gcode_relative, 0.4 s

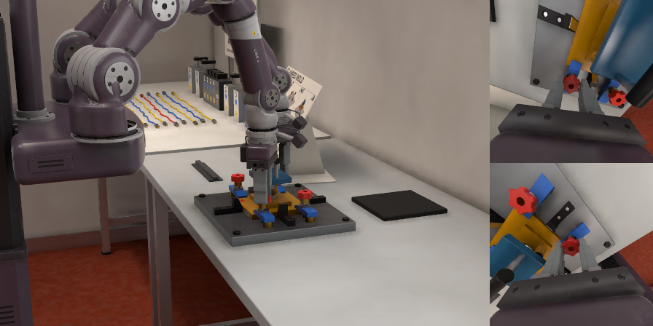R 417 -42 85, 1 1 -100, -53 -85 -1, 31. L 519 139 87, 0 0 -100, -99 -14 0, 31. Base. Camera -137 -1584 592, 31 92 -26, 95 -32 -1

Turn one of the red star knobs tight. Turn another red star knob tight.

T1 G91 G1 X0.2 Y0.3 Z-0.2 A0.2 B0.0 C-48.4 S0.3
T2 G91 G1 X-0.4 Y0.5 Z-0.2 A0.1 B-0.5 C-49.1 S0.0
